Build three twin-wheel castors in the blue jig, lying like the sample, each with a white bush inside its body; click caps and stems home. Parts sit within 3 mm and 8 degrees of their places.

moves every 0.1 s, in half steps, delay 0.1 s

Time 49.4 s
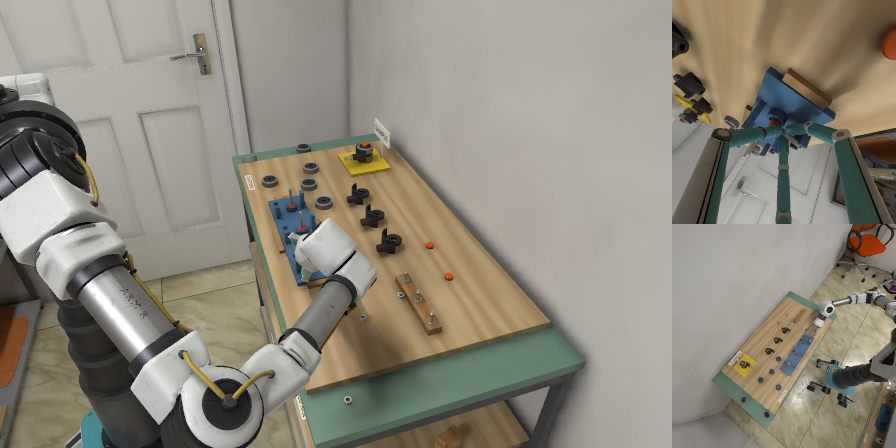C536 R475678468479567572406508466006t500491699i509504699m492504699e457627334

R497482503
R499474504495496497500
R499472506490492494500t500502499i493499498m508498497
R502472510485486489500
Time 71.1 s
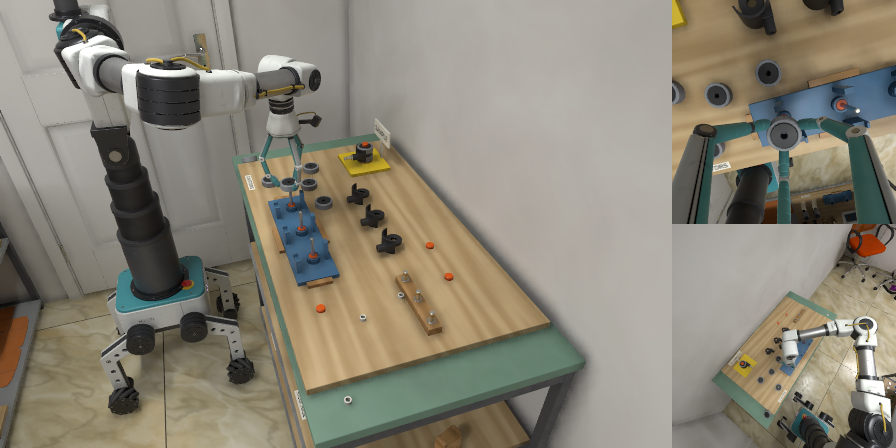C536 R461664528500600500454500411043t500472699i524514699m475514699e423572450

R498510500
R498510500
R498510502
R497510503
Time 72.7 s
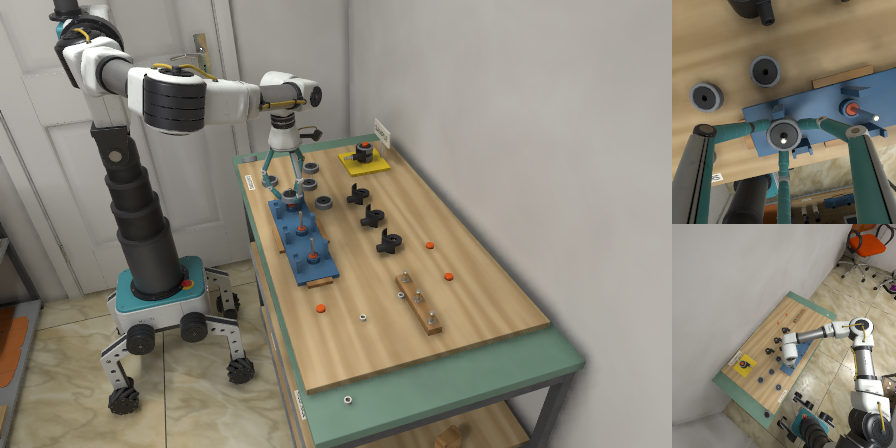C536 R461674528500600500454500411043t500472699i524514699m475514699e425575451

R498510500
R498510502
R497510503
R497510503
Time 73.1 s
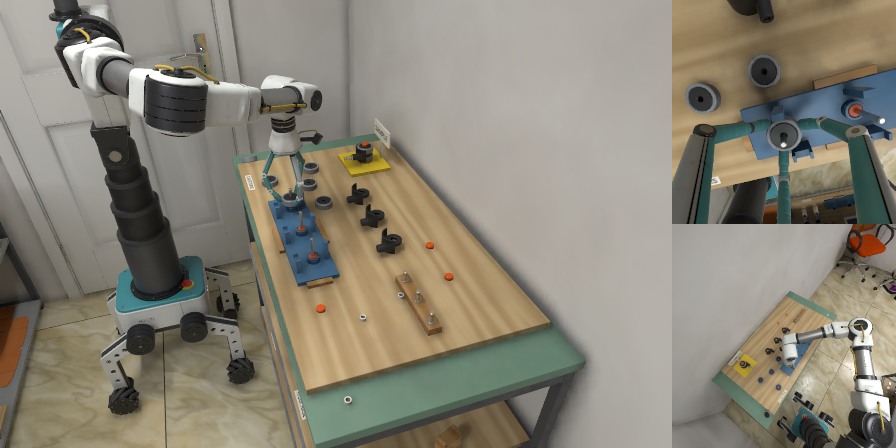C536 R461676528500600500454500411043t500472699i524514699m475514699e425576452

R498510500
R498506500
hold
hold
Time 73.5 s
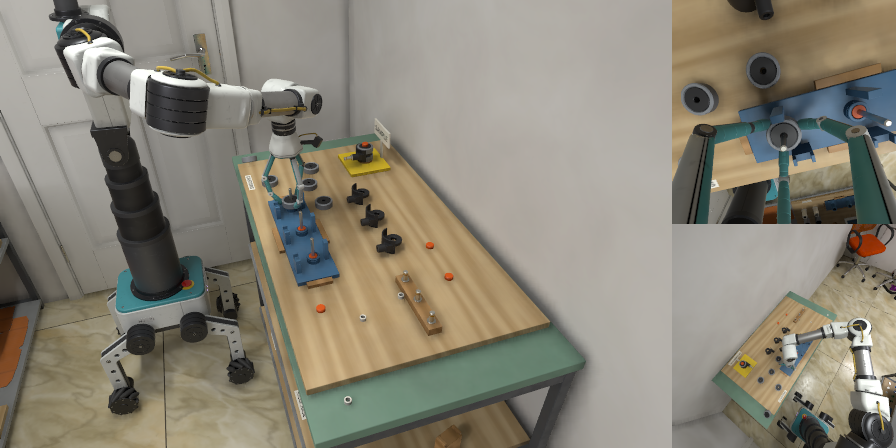C536 R461678528500600500454500411043t500472699i524514699m475514699e425577452

Rt500511497i484491495m516490495
Rt500504499i495497499m505497499
Rt500499500i501500500m499500500
Rt500499500i501501500m499501500
Rt500498500i501501500m499501500
Rt500498500i502501500m498501500
Rt500495500i505503500m495503500
Rt500494500i506503500m495503500
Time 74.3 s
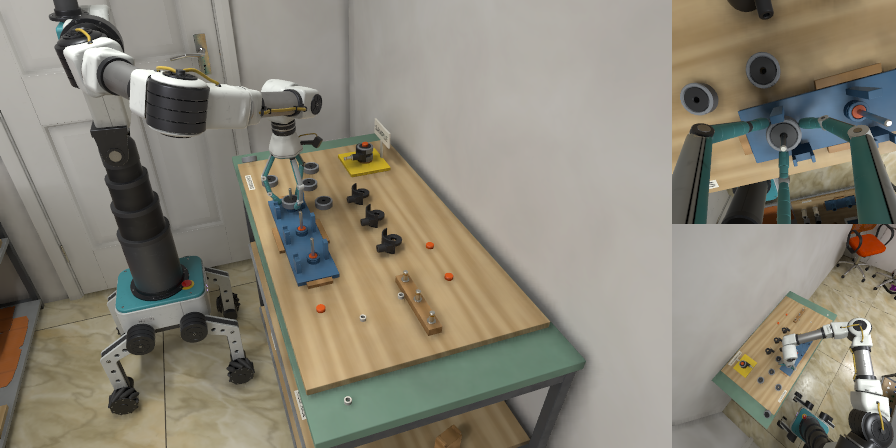C536 R461678528500600500454500411050t500468699i527516699m472516700e425577452

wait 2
Rt500499501
hold
R498494502
R498476502
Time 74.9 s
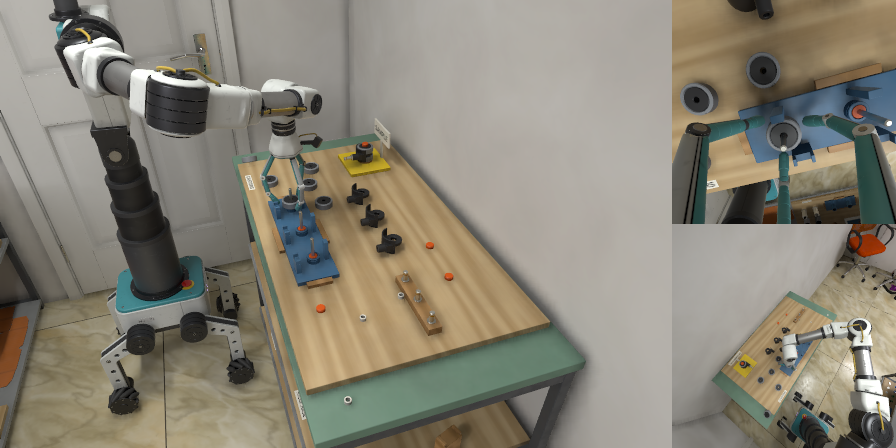C536 R461678528500600500454500411061t500463700i532518699m468518699e425577452

R497452503e492480493
R495422507
R488406519498502498500
R470418552493506497500
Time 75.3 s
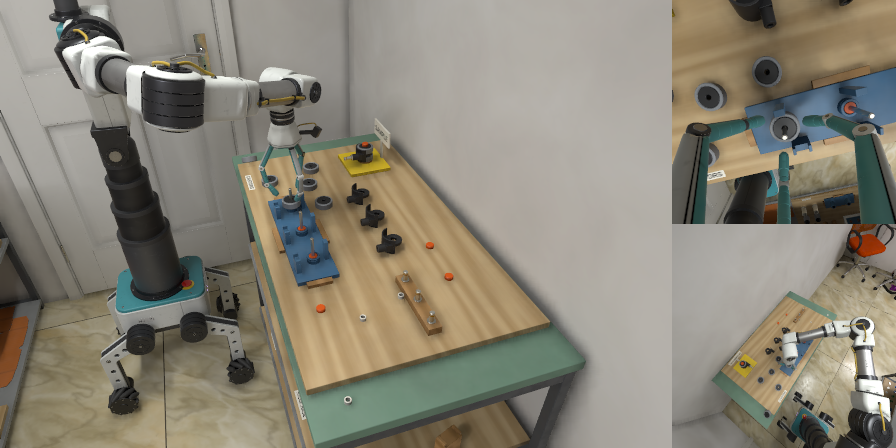C536 R460669529501600500454500411061t500463700i532518699m468518699e425574451

R452442589487508495500
R440468616482510494500
R436484627482510492500e593466633
R432494628482510492500
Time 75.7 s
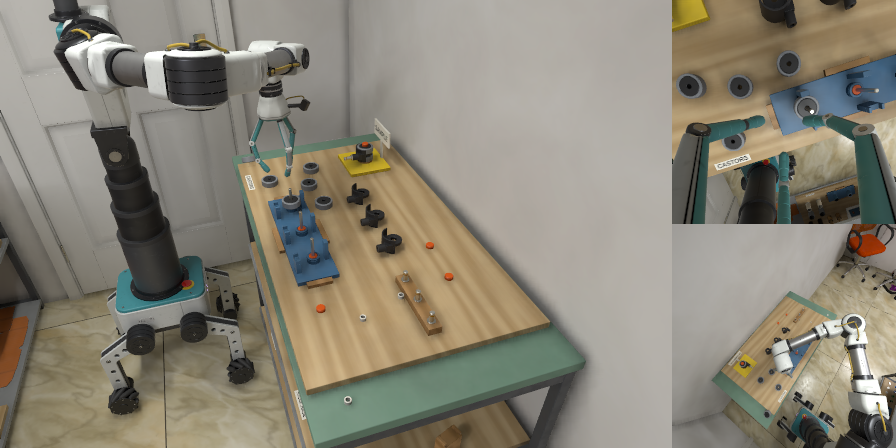C536 R453659544504600492450495414061t500463700i532518699m468518699e433568461

R431500624482510492500
R434504625482510492500
R433508623484512491500
R434514625484512491500
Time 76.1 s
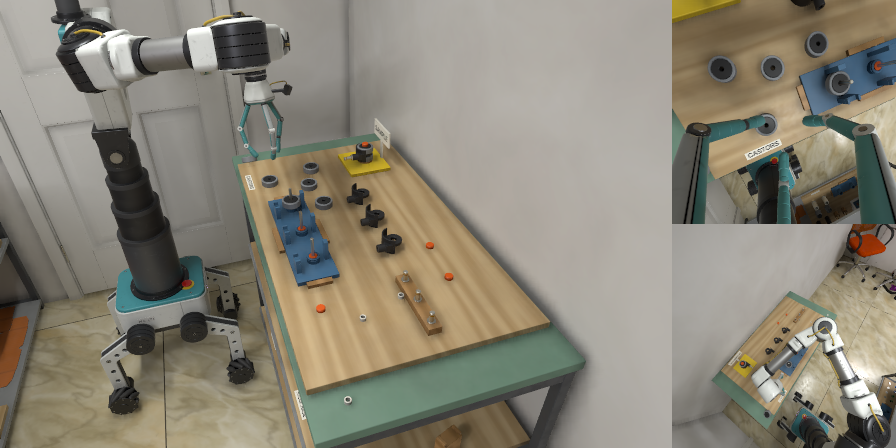C536 R442660565508598480444488418061t500463700i532518699m468518699e448564491

R433518623484512493500
R433522623484510493500
R433528621484510491500
R434536619484510491500e471530674
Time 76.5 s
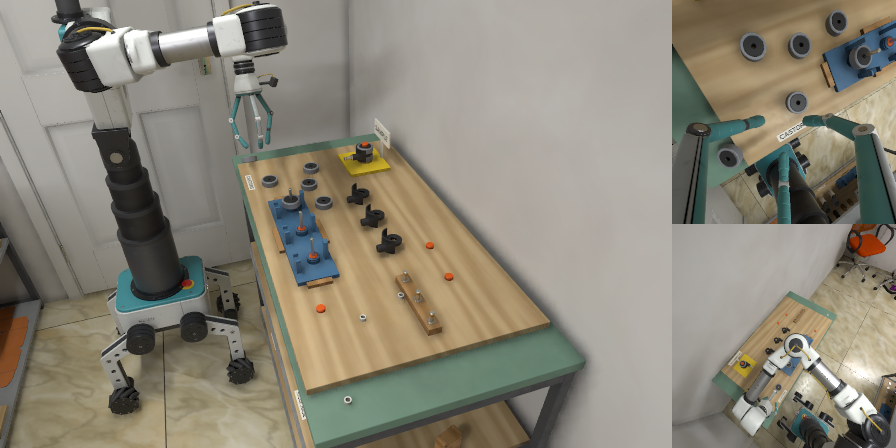C536 R431663586511595469438482424061t500463700i532518699m468518699e453566526

R438544616484510491500
R443556605486508493500
R452566587489506494500
R468566558495504495500
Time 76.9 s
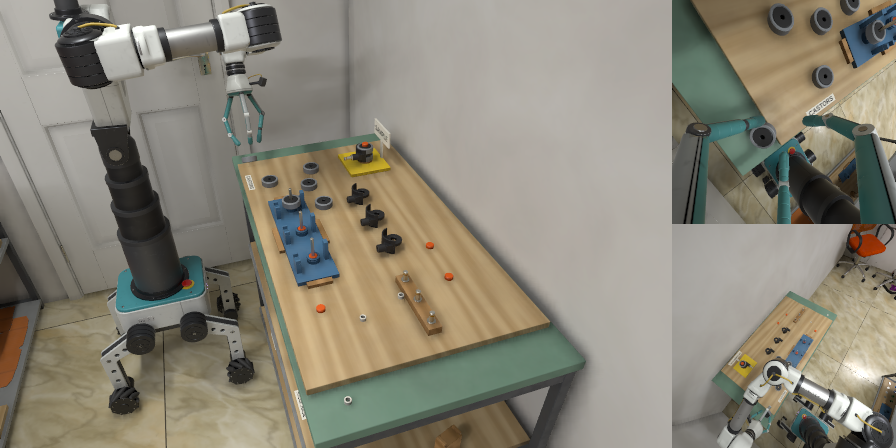C536 R420671606513590459432478430061t500463700i532518699m468518699e446573557

R483556533
R492536512
hold
R498502500500500500500
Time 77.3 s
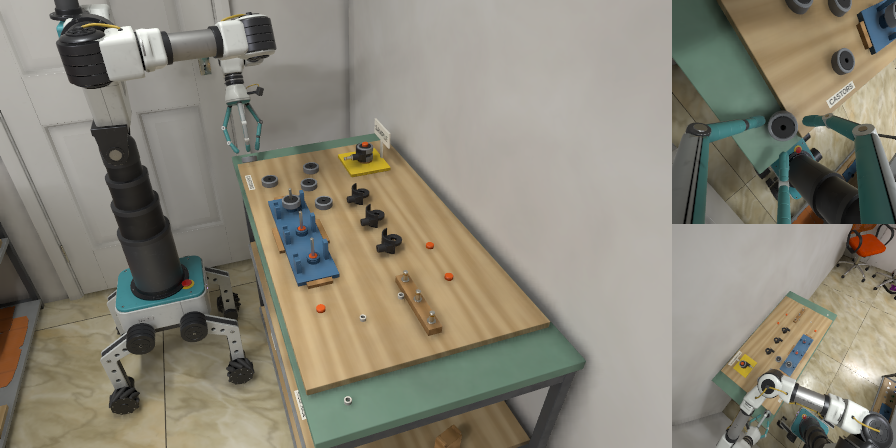C536 R417681611514589457431477431061t500463700i532518699m468518699e441581568

hold
hold
R501510494
R504522489500500498500
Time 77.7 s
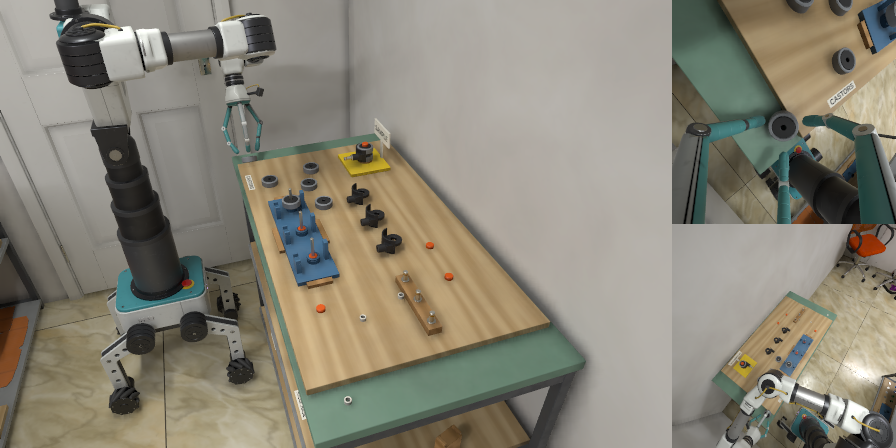C536 R417681611514589457431477431061t500463700i532518699m468518699e441581568

R505532485
R503532487
R500522492
hold
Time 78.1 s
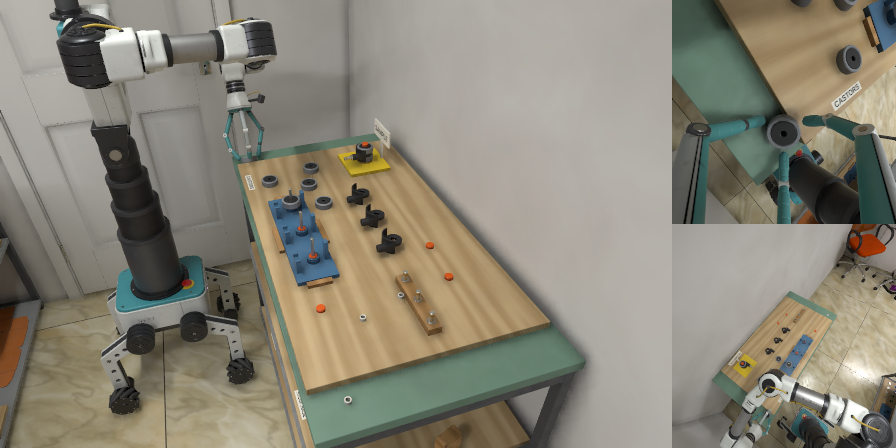C536 R418686609514589456431477431061t500463700i532518699m468518699e441584567

hold
R498498500
hold
hold
R498498500
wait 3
Rt500506500i496497500m504498500
R498500500
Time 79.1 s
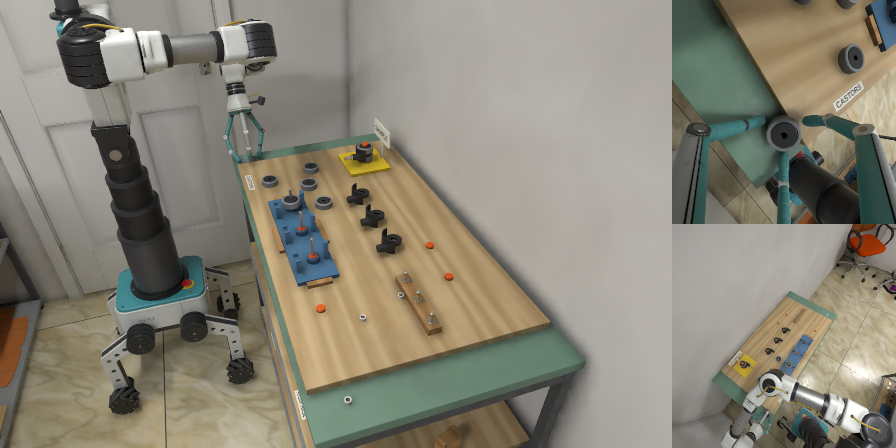C536 R418687608514589457431478431061t500463700i532518699m468518699e441584567

Rt500506500i496498500m504498500
Rt500506500i496498500m504498500
R498498500t500506500i496498500m504498500
Rt500506500i496498500m504497500
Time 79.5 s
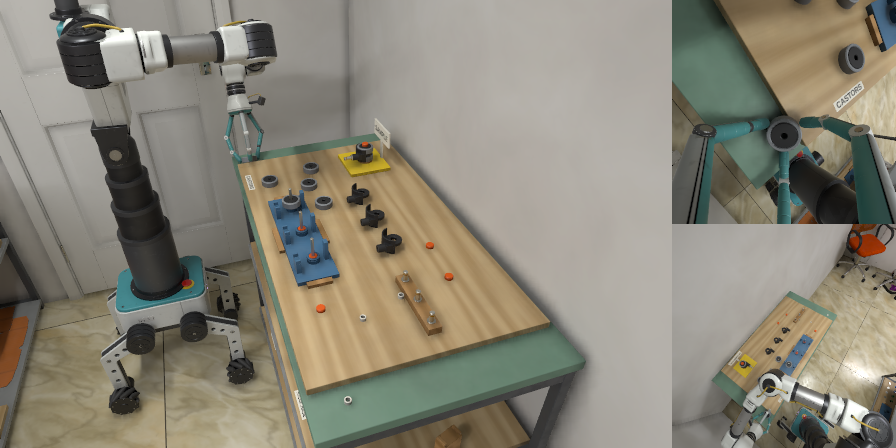C536 R418687608514589457431478431048t500471700i527515700m473516700e441585567

Rt500504499i497498499m504498499
Rt500509497i489493497m512493497
Rt500515495i481488494m520488494
Rt500517495i478487493m522486493
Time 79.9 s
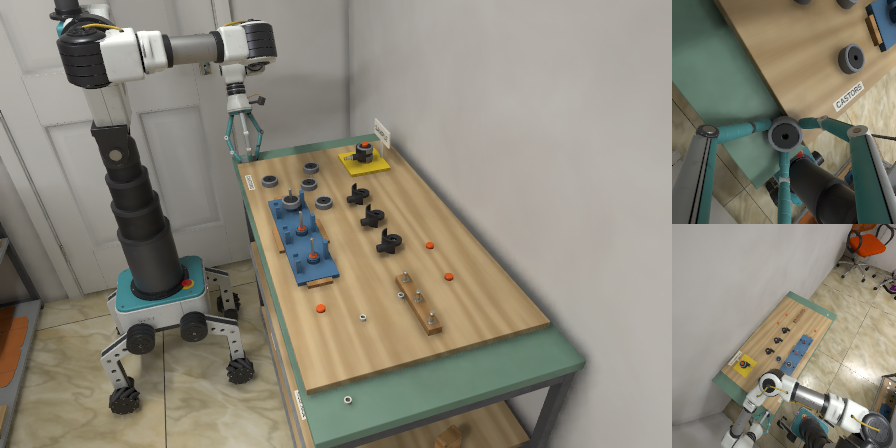C536 R418687608514589457431478431045t500473700i525515699m474516700e441585567

R498498500
hold
hold
R498478500
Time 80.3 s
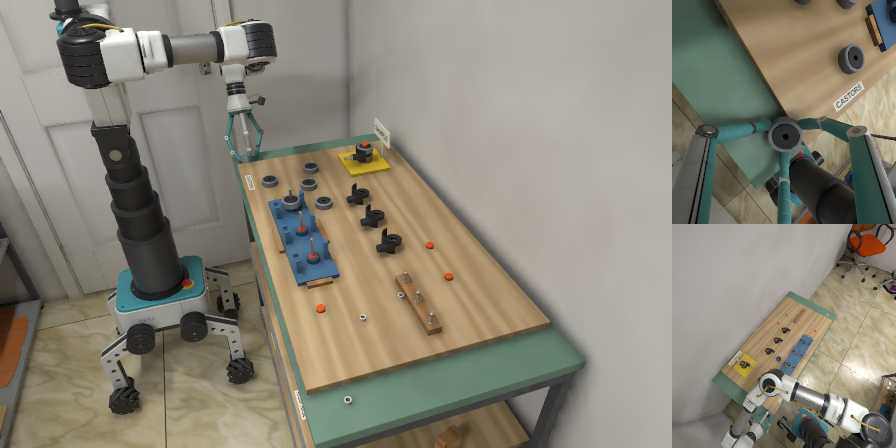C536 R418687608514589457431478431043t500474699i524515699m474515700e441584567

R501456496
R509432477502498500500
R519420457504496501500
R531420429507494503500
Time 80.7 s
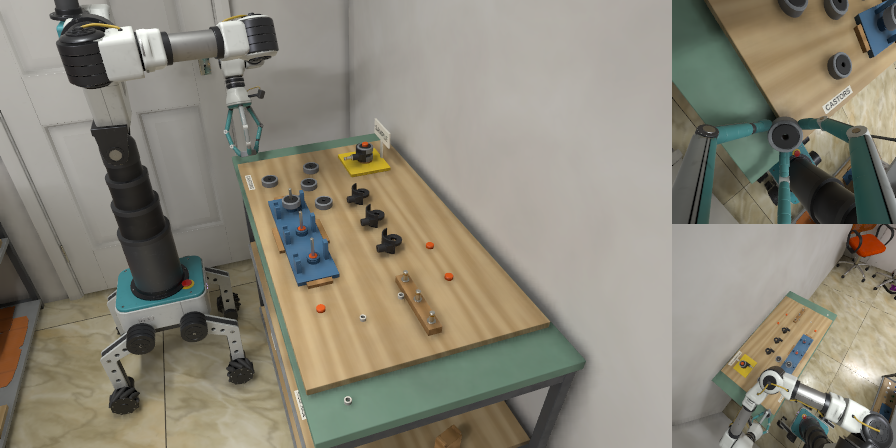C536 R419679606515589457431478431043t500474699i524515699m474515700e443580564

R539426409510494506500m523487493
R546438395511494506500
R549448389512494508500
R551456386511492506500
